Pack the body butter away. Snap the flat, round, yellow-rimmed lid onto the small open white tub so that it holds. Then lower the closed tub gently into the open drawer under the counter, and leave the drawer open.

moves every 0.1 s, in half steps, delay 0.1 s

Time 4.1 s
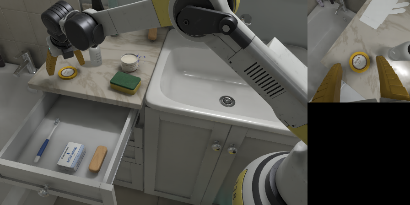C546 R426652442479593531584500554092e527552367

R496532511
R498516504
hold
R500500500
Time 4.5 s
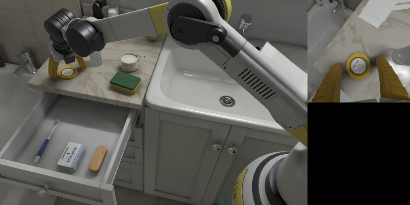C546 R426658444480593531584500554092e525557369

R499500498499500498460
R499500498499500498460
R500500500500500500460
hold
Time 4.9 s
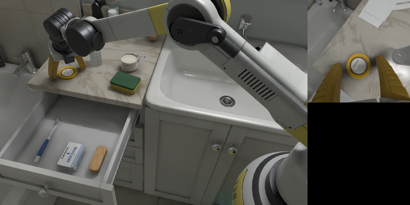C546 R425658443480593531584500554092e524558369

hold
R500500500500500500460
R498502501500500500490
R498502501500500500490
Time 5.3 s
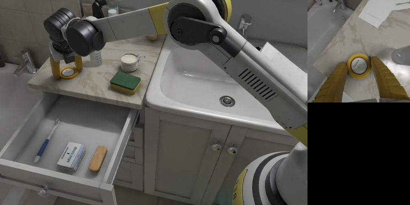C546 R426657443480593531584500554067e525558369

R500502500500500500490
R500502500500500500490
hold
hold
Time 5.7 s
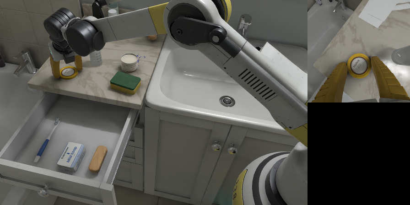C546 R425657444480593531584500554067e525558369

hold
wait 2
R500480500
R500454500
R506428498500504500500
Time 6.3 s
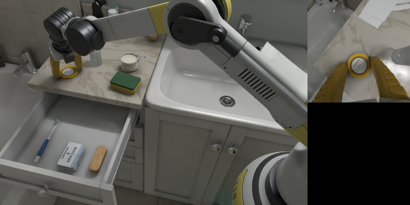C546 R425656444480593531584500554067e525557369

R515414493500508500500
R537418481501512502500
R559432473501516502500
R582462476500518500500
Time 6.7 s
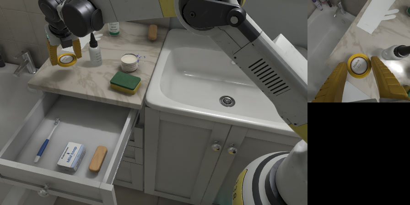C546 R429640442481593532587500550067e530546365

R596494488500516497500
R595514500500514497500
R586522505497514497500
R569522506497512497500
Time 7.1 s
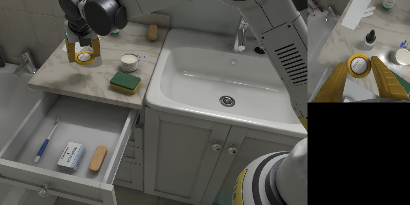C546 R448636438484592535592501539067e541531361

R551518506499510498500
R527510503
hold
R501502502
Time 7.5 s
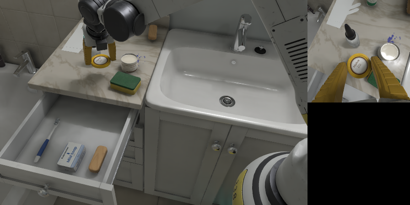C546 R459639439487593535594501533067e544528361

R500500500
R504500502
R518500511
R535500522
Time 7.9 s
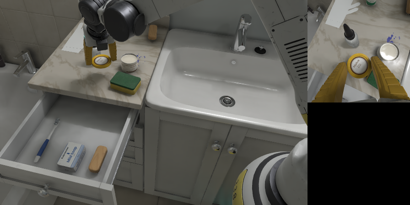C546 R460639439487593535594500533067e544528361

R550500533
R558500540
R564500543
R562502541
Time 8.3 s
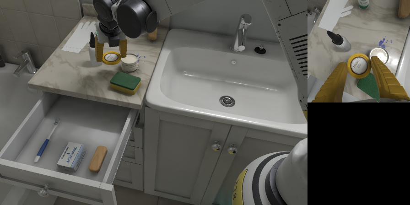C546 R469639446487593535594501533067e549526363

R554508535
R542514527500500497500
R524520516
R509520508
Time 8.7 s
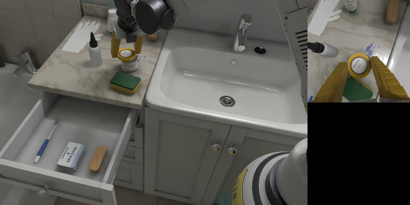C546 R481641453487593535594500533067e554525366

R501512502
hold
hold
R500500500
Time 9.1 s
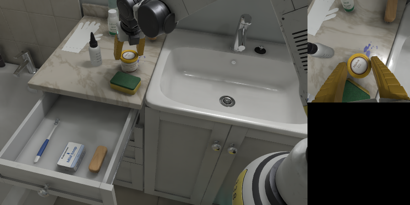C546 R482644454488593535594500533067e553526368

R500502500
R500504500
R500508500
R500510500
R500510500
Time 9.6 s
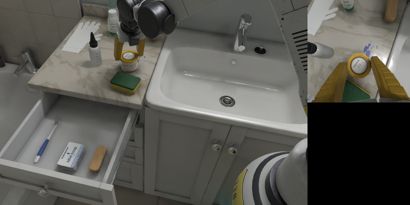C546 R482645454488593535594500533067e553526368

R500508500
R500508500
R500510500
R500512500
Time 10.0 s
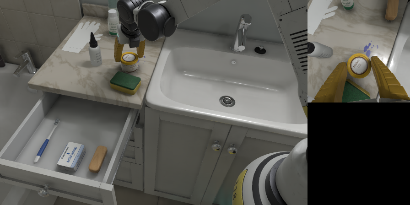C546 R482646454488593535594500533067e552527369

R500516500
R500518500
R498500501500500500490
R498500501500500500490
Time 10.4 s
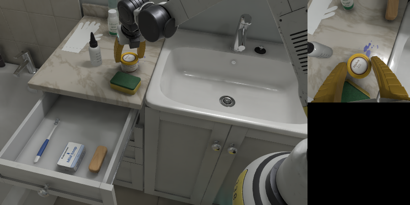C546 R482647454488593535594500533068e552528369

R500502500500500500490
R502502499500500500490
R500502500500500500490
hold
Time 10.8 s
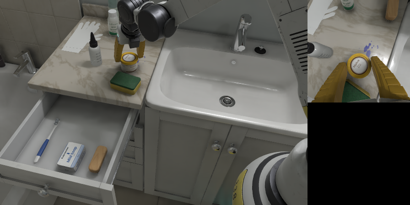C546 R482647454488593535594500533067e552527369

R500500500
R500490500
R500476500
R500466500
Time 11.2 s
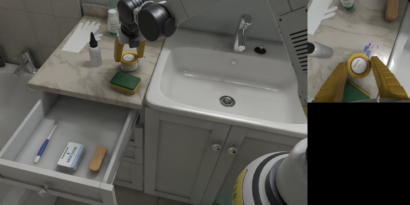C546 R482646454488593535594500533067e552527368

R500466500
R500480500
hold
hold
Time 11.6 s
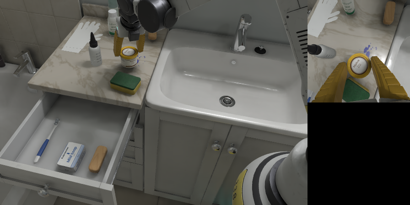C546 R482640454488593535594500533067e554524366

hold
R490482488500496500500
R476468473500492500500
R461460455500488500500
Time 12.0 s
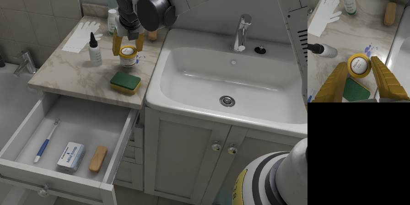C546 R481638453487593535594500535067e555524366

R447466442500486500500
R435480432500484500500
R429492424500482500500
R426498421498482501500
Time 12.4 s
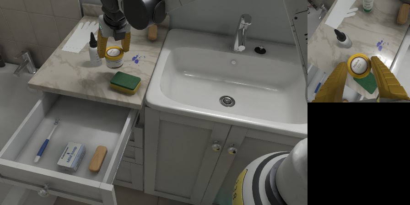C546 R469632440484593534589499545067e554521359

R426500418498482501500
R428500420498482501500
R425500420498482501500
R425500420498482501500
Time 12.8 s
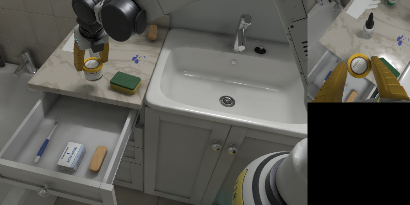C546 R453632422479593531583500556067e549522354

R426500421500482500500
R428508420500482500500
R432520424498484501500
R449550444498490501500
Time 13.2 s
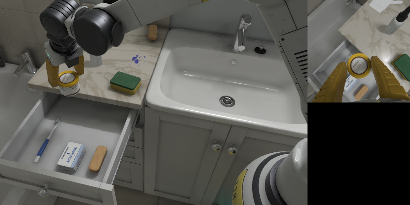C546 R437633405476593528575499566067e542524349

R466582464
R483602483
R496604495
R502604499
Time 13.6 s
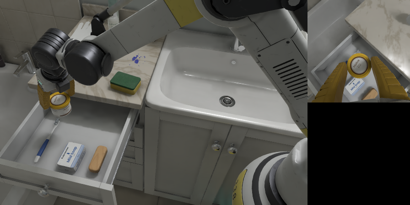C546 R430651399475593527573500569067e532533348

R500604500
R500588500
R502570499
R502552499
